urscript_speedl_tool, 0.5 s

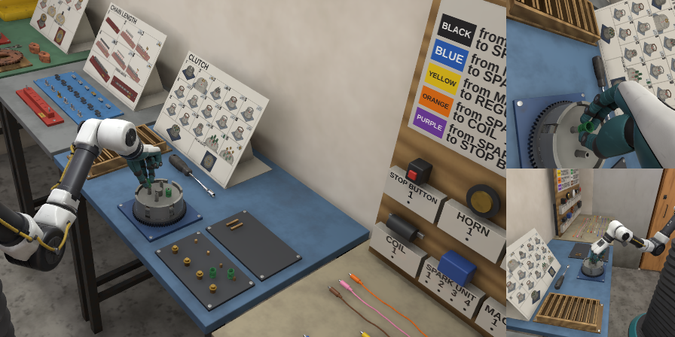R -228 881 1194, 24 97 -7, 11 4 99, 8, tips 15 35 124, 24 59 125, 6 57 125, -10 43 56, -22 42 51. Base. Camera 1852, 4 57 82, 100 -7 0

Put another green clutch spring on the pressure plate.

speedl(in_tool([-0.009, 0.000, 0.006, 0.00, 0.38, -0.01]), a=5)
rq_move(255)
set_thumb([0.000, 0.000, 0.000])
set_index([0.000, 0.000, 0.000])
set_middle([0.000, 0.000, 0.000])
set_ring([0.000, 0.000, 0.000])
set_little([0.000, 0.000, 0.000])
set_base([0.000, 0.000, 0.000])
